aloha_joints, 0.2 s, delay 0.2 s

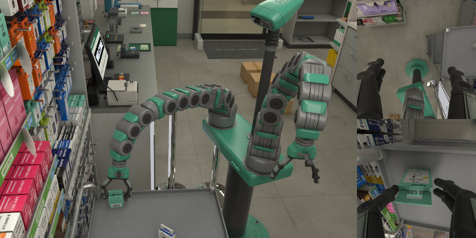R joints -39 23 8 5 2 24 -147, 785 196 869, 20 22 -96, -97 21 -15, 72, tips 0 -45 146, 12 44 147, -12 43 146. L joints 50 2 10 19 -20 33 101, 229 615 1161, 0 0 -100, 91 -41 0, 126, tips 0 75 145, 12 -74 147, -12 -74 147. Camera 974 1316 1953, -33 -79 -52, -93 37 3
[0.875, 0.029, 0.176, 0.332, -0.353, 0.571, 1.760, 1.00, 0.000, 0.075, 0.145, 0.012, -0.074, 0.147, -0.012, -0.074, 0.147, -0.674, 0.403, 0.141, 0.093, 0.029, 0.424, -2.561, 0.57, 0.000, -0.045, 0.146, 0.012, 0.044, 0.147, -0.012, 0.043, 0.146]

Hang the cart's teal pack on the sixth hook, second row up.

[0.875, 0.029, 0.176, 0.332, -0.353, 0.571, 1.760, 1.00, 0.000, 0.075, 0.145, 0.012, -0.074, 0.147, -0.012, -0.074, 0.147, -0.534, 0.399, 0.047, 0.105, 0.085, 0.416, -2.527, 0.57, 0.000, -0.045, 0.146, 0.012, 0.045, 0.147, -0.012, 0.044, 0.146]
